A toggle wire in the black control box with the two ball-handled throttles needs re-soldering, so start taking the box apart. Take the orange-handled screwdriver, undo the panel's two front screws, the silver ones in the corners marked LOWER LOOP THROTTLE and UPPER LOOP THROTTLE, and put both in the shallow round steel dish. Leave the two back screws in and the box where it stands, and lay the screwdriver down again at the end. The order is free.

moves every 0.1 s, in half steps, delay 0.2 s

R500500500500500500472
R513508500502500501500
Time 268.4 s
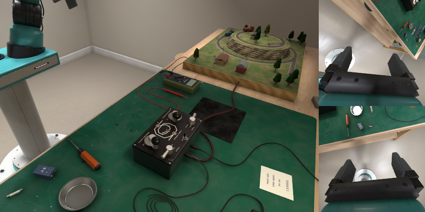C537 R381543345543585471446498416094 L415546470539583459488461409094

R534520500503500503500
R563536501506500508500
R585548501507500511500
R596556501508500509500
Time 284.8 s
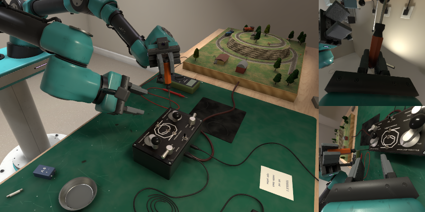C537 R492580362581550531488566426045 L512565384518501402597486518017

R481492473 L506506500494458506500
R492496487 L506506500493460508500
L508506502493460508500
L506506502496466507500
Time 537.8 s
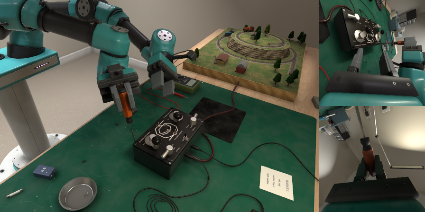C537 R488565342545493411588487545017 L510586386503540408438429467044

R508512507489438507500
R508512507489440509500
R508512509489440509500
R506512508489444509500
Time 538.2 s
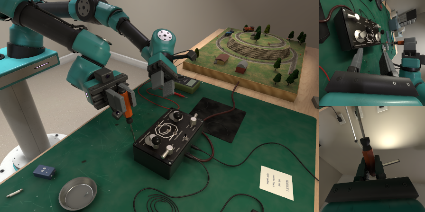C537 R489565343576489436564494577017 L510586386503540408438429467044

R504512508489448509500
R503512509489450507500
R501512509489452507500
R501512509489450507500
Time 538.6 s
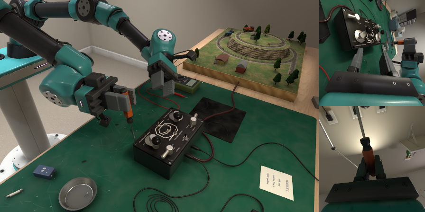C537 R490565345595489470530503595017 L510586386503540408438429467044

R501512509489450507500
R499512510489450507500
R499512510489450507500
R499512510489450507500
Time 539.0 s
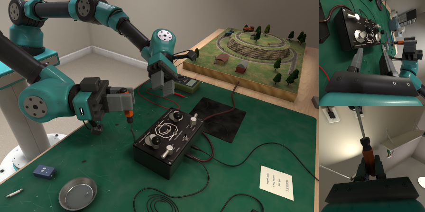C537 R491565346599492506494510599017 L510586386504540408438429467044

R497512510490450505500
R496512507490454505500
R496512505492464504500
R497506503495478503500
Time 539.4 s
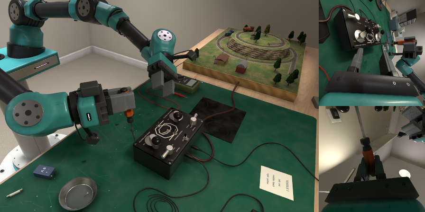C537 R490565348590498544457516589017 L510586386504540408438429467044

R499496504497490503500
R499488502499502502500
R501488498503516499500
R504494495505530497500
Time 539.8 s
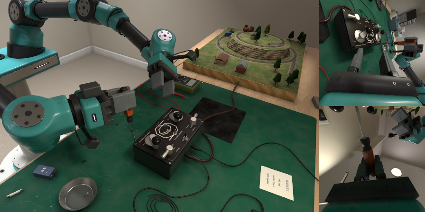C537 R490564349588499548452517586017 L510586386503540408438429467044

R504498493508540496500
R502500492508546496500
R502500494509548499500
R502500494509548499500
